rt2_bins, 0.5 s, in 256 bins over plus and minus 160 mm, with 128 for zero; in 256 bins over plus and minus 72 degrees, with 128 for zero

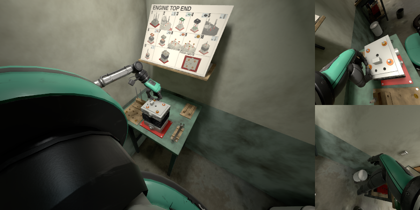R 378 -440 493, 0 0 -100, 100 0 0, 96, tips 15 -12 123, 21 106 124, 4 106 125, -13 107 122, -28 104 102. L 412 410 186, 1 1 -100, -44 90 0, 1, tips 18 -34 106, 19 -58 108, 6 -44 66, -10 -40 59, -21 -40 53. Base. Head 43 45. Camera 64 55 641, 51 48 -71, 68 -73 -1

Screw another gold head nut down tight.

0 128 128 128 128 128 128 0 128 128 128 128 128 128 128 128 128 128 128 128 128 128 128 128 125 128 128 128 59 255 128 128 128 128 128 128 128 127 127 128 128 128 128 127 127 128 128 128 128 128
